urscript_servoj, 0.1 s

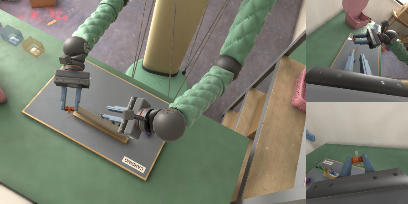R joints -11 8 10 120 -146 37 -25, 686 -342 988, 96 16 -25, 17 -98 3, 32. L joints 29 -1 -29 92 68 -91 134, 711 -202 1059, -23 -81 -54, -97 15 19, 18. Torso joints 887. Camera 1019 -132 1749, -48 7 -87, -15 97 16
servoj([-0.1949, 0.1380, 0.1795, 2.0981, -2.5451, 0.6474, -0.4386]) # right
rq_move(182) # right
servoj([0.5038, -0.0249, -0.5029, 1.5988, 1.1801, -1.5924, 2.3437]) # left
rq_move(214) # left
set_torso([0.887])

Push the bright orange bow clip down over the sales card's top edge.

servoj([-0.1940, 0.1016, 0.1399, 2.1222, -2.5227, 0.5025, -0.4859]) # right
rq_move(193) # right
servoj([0.5198, -0.0507, -0.4680, 1.6113, 1.1827, -1.6046, 2.4837]) # left
